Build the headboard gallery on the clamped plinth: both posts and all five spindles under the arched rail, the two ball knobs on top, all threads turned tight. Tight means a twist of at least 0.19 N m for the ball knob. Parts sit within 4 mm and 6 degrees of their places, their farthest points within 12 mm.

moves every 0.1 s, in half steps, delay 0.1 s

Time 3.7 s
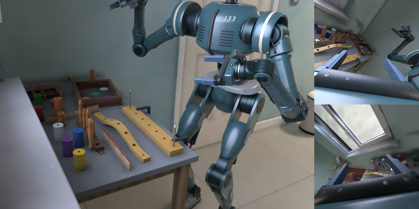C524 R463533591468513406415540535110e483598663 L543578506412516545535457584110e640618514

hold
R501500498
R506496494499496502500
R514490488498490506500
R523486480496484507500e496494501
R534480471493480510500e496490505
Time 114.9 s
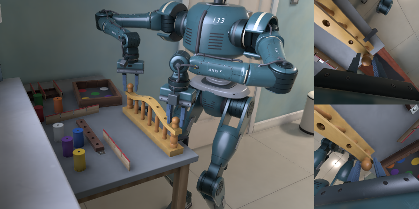C524 R478620553500600500400500501036e441557617 L523617474500600500595500468035e597568464

R500500500500476500500 L500500500499404497500
R500500500500478500500 L500500500499402497500
R500500500500478500500 L500500500501402498500
R500500500500478500500 L500500500500404500500e502504501
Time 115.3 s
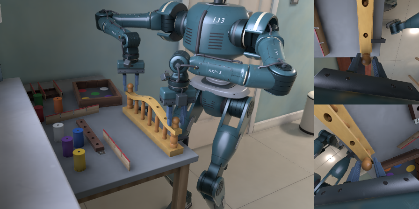C524 R478620553500600500401500483036e441557617 L523617474501600500592499540035e597570464

R500500500500480500500 L500500500498412499500
R500500500500482500500 L500500500499426497500
L500500500500458500500
L500500500500486500500
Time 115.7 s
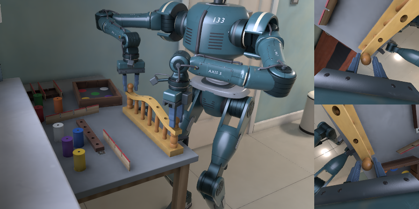C524 R478620553500600500405500468036e441557617 L523617474500600500549500587035e597571464

R500500500500500500500 L500500500
R500500500500500500488 L500500500500500500489
L500500500
hold
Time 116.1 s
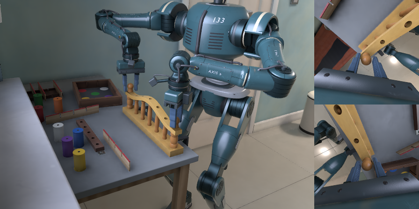C524 R478620553500600500406500467034e441557617 L523617474500600500543500590032e597572465

L499500502500500500497
R502500501500500500497
hold
R502500501500506500500 L501500503500506500500
R502500501500534500500 L501500503500536500500
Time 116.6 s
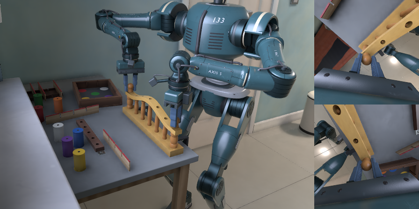C524 R477620553500600500406500467026e441557617 L523617473500600500543500590026e597572465

R502500501500566500500 L501500503502568501500
R502500501500590500500 L501500503502590501500
R502500501500602500500 L501500503501604503500e501486496
R500500500500606500500e500500500 L501500503501610503500
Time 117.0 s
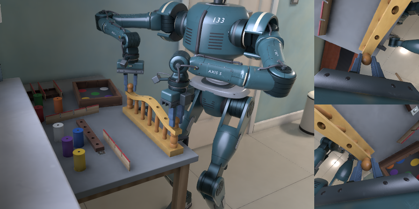C524 R477620553500600500401500510026e441558617 L523617473500600500577500564026e597571464

R500500500500608500500 L501500503501610503500
R499500502500610500500 L501500503501610503500
R499500502500610500500 L501500503501610503500
R499500502500610500500e499500502 L501500503501610503500
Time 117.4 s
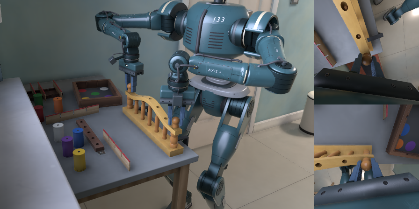C524 R478620553500600500439500579026e441559617 L523617473501600500599499488026e597568464

R499500504501608498500 L501500503503610503500
R499500504501610498500 L501500503503612503500
R499500504500610500500 L503500503503610503500e508488497
R498500506500608500500 L503500503503610503500
